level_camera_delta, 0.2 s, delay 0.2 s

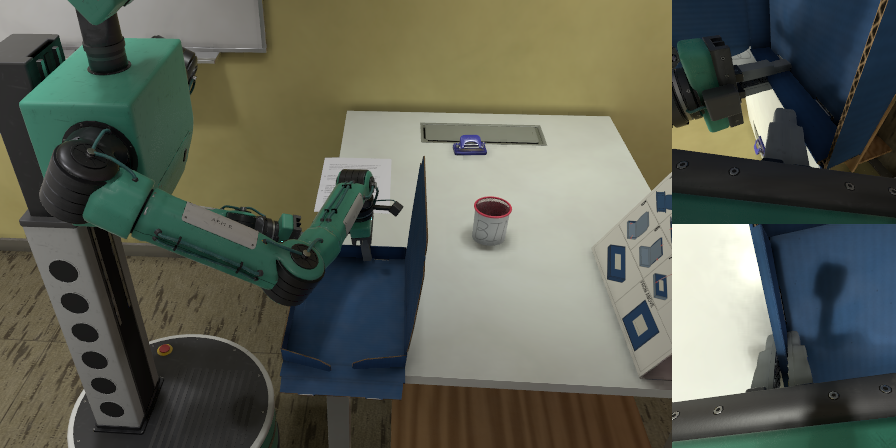R 59 1014 1257, 14 99 0, -9 1 -100, 8. L -53 975 1258, 92 35 16, -38 91 19, 0. Base. Camera 1030, -1 59 81, 100 2 0

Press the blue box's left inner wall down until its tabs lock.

R500500500501500500492 L499507499500500501500
